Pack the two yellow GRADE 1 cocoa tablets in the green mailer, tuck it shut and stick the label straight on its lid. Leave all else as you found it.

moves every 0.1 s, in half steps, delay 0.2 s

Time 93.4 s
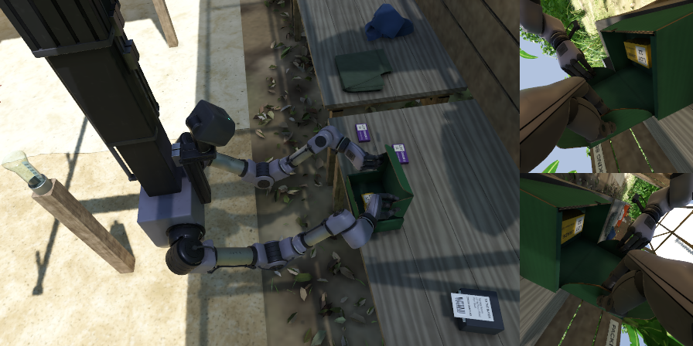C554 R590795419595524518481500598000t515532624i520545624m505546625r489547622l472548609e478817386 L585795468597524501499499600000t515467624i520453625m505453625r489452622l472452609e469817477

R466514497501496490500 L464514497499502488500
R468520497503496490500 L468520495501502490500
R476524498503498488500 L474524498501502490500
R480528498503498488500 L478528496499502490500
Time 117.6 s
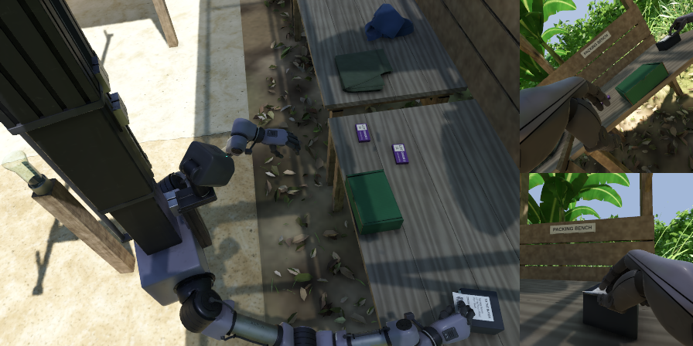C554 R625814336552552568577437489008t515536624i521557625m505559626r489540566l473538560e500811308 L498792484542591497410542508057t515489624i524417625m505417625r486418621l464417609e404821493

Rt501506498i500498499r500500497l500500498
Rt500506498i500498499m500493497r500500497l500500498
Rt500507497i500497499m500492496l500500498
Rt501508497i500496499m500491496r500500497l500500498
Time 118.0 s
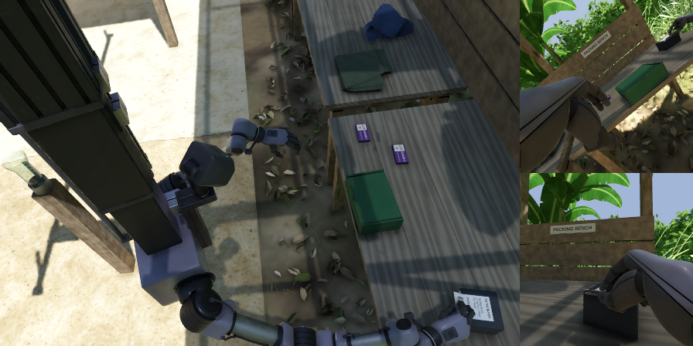C554 R625813336553552568577437489002t516541623i521555624m505560625r489540563l473538557e500811308 L498792484542591497410542508057t515489624i524417625m505417625r486418621l464417609e404821493

Rt501509496i500496498m500490495l500500498
Rt501510496i500495498m500489495r500501497l500501498
R496504500t501511496i500494498m500488495l500501498
R484502501r500501498l500501498
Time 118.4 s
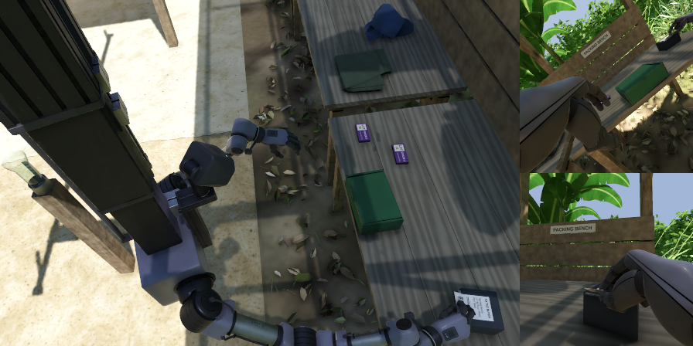C554 R625813336553552568577437489000t516542622i521554624m505559625r489540559l473538554e500811308 L498792484542591497410542508057t515489624i524417625m505417625r486418621l464417609e404821493

R472502504r500501499
R461500505500500500500t502511496i499493498m500487495r500501499l500501499
R457498505m500489495r500501499
R453480506498500494500t502512495i499492497l500501499
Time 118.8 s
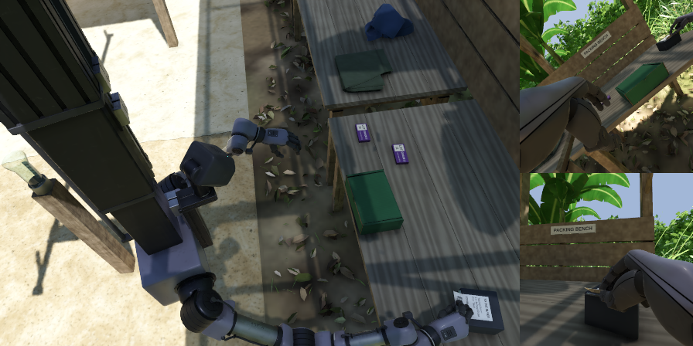C554 R623813336553552568577437489000t515543622i521553624m505558625r488542557l473539552e498814307 L498792484542591496410542508057t515489624i524417625m505417625r486418621l464417609e404821493

R449458508499500488500t502514495m500493497
R453438506497500484500t501508497i500495498m500498499
R463422507498500480500t501510497i499494498m500496499
R478410504498498478500t501507497m500497499
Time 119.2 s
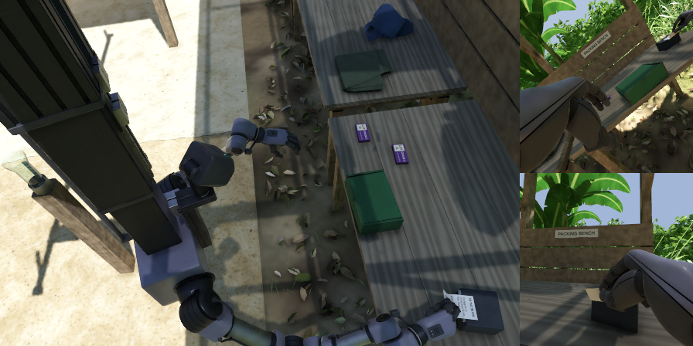C554 R614809337555550567574434489000t515543622i521554625m505554624r488543556l472540551e491822303 L498792484542591496410542508057t515489624i524417625m505417625r486418621l464417609e404821493

R488412503498498478500
R494442500499500484500m500496498
Rt501509497
Rt501510496i499493497m500495498
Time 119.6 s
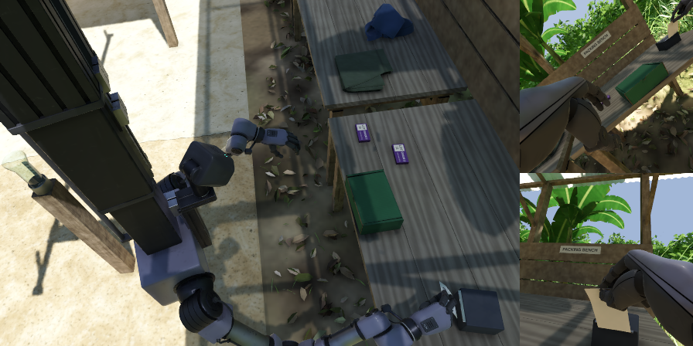C554 R608791338562543566563423491000t515543622i521554625m505554625r488543556l472540551e489822300 L498792484542591497410542508057t515489624i524417625m505417625r486418621l464417609e404821493

R500500502t501509497
hold
R500500506500498500500m500496498 L506500498t500498500i500502500m500501500r500502500l500502500
R489500539500492500500 L535504493498502494500t500497500i500501500
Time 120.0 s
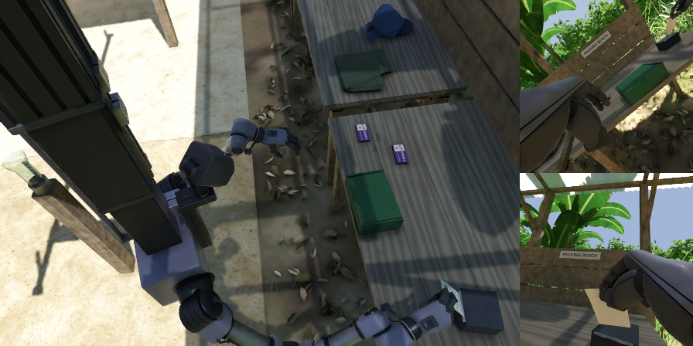C554 R608788338563541566561421491000t515543622i521554625m505554625r488543556l472540551e489822300 L498792484542591497410542508057t515489624i524417625m505417625r486418621l464417609e404821493

R480500575500484500500 L565508485497506490500t500492500i500503500m500502500r500504500l501504500
R477498592500480500500 L584510481497508488500t500497500m500502500r500502500
R474498596500480500500t501511496 L586510479499508488500t500497500i500505500m500505500r500504500l501504500
R472498598500480500500t501509497 L584512479499508488500t500498500i500505500r500504500l501503500
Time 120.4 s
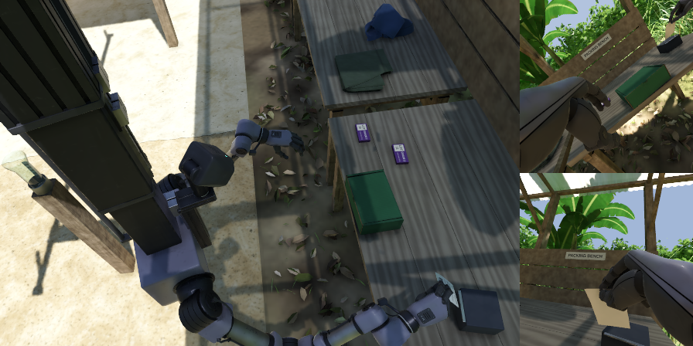C554 R605788346559541569561421494000t515543623i521554625m505554625r488543556l472540551e490823304 L504793482545589494411545509052t515485624i524419625m505418625r486420621l465420609e414826485

R472500596500480500500t501510496 L582512480499508488500t500497500i500505500m500505500r500505500l501504500
R472498596500480500500t501509496 L584510481497508486500t500497500i500504500m500504500r500504500l501504500
R474498594500480500500 L584510481497506486500t500496500i500505500m500504500r500504500l501504500
R474498594500480500500t501511496m500495498 L582510480497506486500i500504500m500504500r500504500l501504500
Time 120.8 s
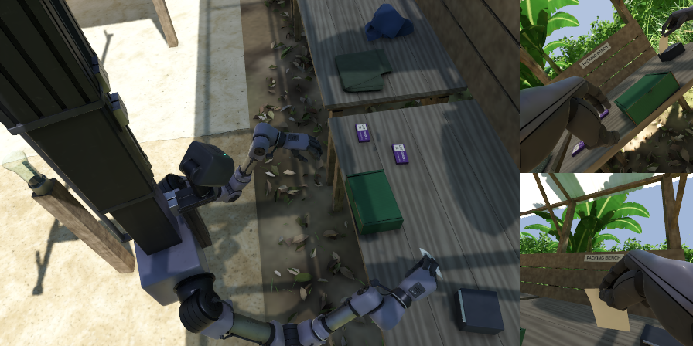C554 R600788367549541577561421503000t515543623i521554625m505554625r488543556l472540551e490825316 L523795478552585490416553514043t515482624i523425625m505423625r487425622l466424609e432830468

R472498596500480502500t501510496m500496498 L584512481497506488500t500496500i500505500m500504500r500504500l501504500
R472500596500480502500 L584510483499508488500t500496500i500504500m500504500r500504500l501504500
R474498598500480500500t501509497 L584510483499508486500t500496500i500504500m500504500r500504500l501504500
R474498594500480500500 L584510483497506486500t500496500i500504500m500504500r500504500l501503500
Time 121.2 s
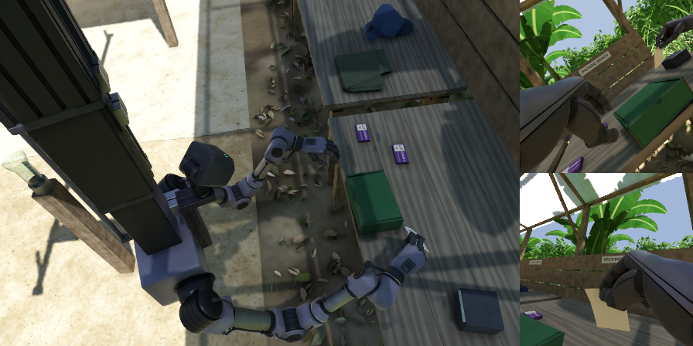C554 R594788387538541583561421511000t515543623i521554625m505554625r488543556l472540551e491825329 L541797473559579485422561517034t515478624i523430625m505428625r487430622l467429609e442828458

R474498594500480500500 L584510481495506486500t500496500i500504500m500504500r500505500l501504500
R474500594500480500500t502511495 L584510481497506486500t500496500i500504500m500504500l501504500
R474498596500480500500t501509496 L584510483497506486500t500496500i500504500m500504500r500504500l501504500
R472498596500480500500t501510496 L584510483497508486500t500496500i500504500m500504500r500504500l501504500
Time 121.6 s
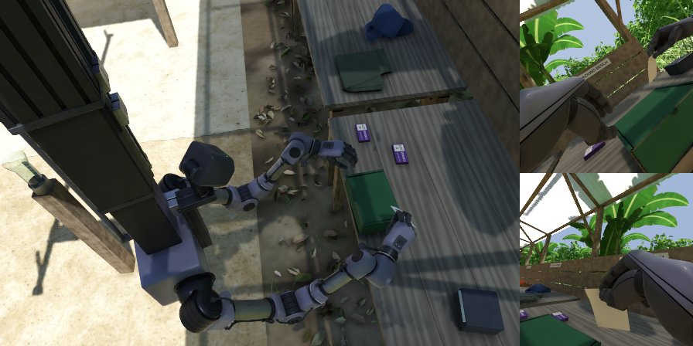C554 R588788408526541588558421520000t515543623i521554625m505554625r488543556l472540551e491823342 L559799469565573480429568520024t515473624i522435625m505433625r488435622l468434609e451822453

R475498590500482500500 L577510486497506488500t500496500m500504500
R483498559500488500500 L549506494499502492500t500498499m500500501l500501500
L516502499t500494499i500504499m500501500
Lt500501500i500501500
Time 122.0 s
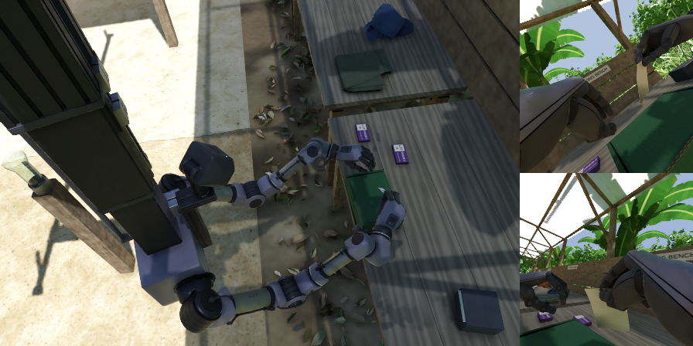C554 R582787428513541590555421528000t515543622i521554625m505554625r488543556l472540551e492817354 L576801464570567475437574522014t515468624i522440625m505438625r488440622l469439609e459813452

Rt501509497m500497499 Lt500498499i500502499
L500500502t500502501i500498500m500501500
Lt500499500i500500499
R502498500 Lt500495499i500502500m500501500
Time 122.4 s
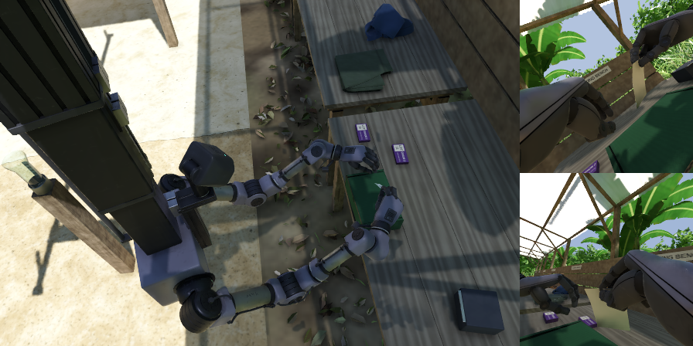C554 R581787430511541590554421529000t515543623i521554625m505554625r488543556l472540551e492816355 L578801464571566475438575522010t515466624i521442625m505439625r488440621l469439609e460811452

R504498498 Lt501490497i500505499m500502499
hold
Lt499505502i500496501m500500501
Lm500499501
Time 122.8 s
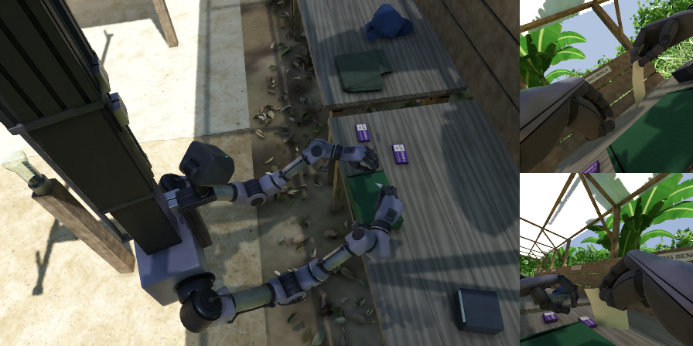C554 R581787430511541591554421529000t515543623i521554625m505554625r488543556l472540551e492816355 L578801464571566475438575522004t516461623i521444624m505441625r488440621l469439609e460811452

hold
B500502499
B500509495
B500519488
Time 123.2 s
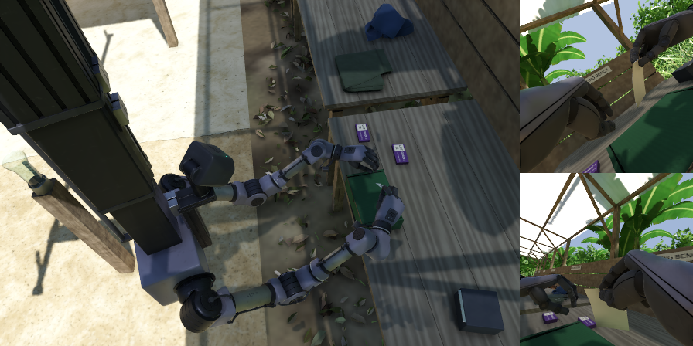C554 R581787430511541591554421529000t515543623i521554625m505554625r488543556l472540551e492815355 L579801464571566475438575522010t515465624i522440625m505440625r488440621l469439609e460811452

B499531480
B499542473
B499550468
B500558462
